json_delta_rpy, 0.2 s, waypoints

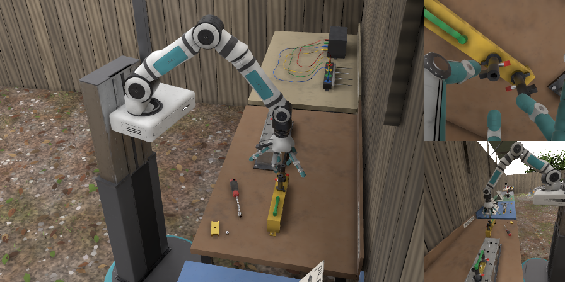R 579 185 192, 0 0 -100, 0 100 0, 59, tips 0 -39 146, 113 -36 129, 22 29 146, -22 29 146, -113 -36 129. Base. Camera 1183 -1250 1346, -45 70 -55, 85 52 -5

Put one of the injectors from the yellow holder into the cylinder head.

{"arm": {"position": {"x": 0.0, "y": 0.0, "z": -30.0}, "rotation": {"roll": -0.1, "pitch": 0.1, "yaw": 0.0}, "grip": 0.30, "thumb": {"thumb_x": 0.0, "thumb_y": 9.5, "thumb_z": 0.9}, "index": {"index_x": -1.0, "index_y": 0.0, "index_z": 0.0}, "middle": {"middle_x": -3.2, "middle_y": -3.8, "middle_z": 1.2}, "ring": {"ring_x": 3.2, "ring_y": -3.8, "ring_z": 1.2}, "little": {"little_x": 1.0, "little_y": 0.0, "little_z": 0.0}}}
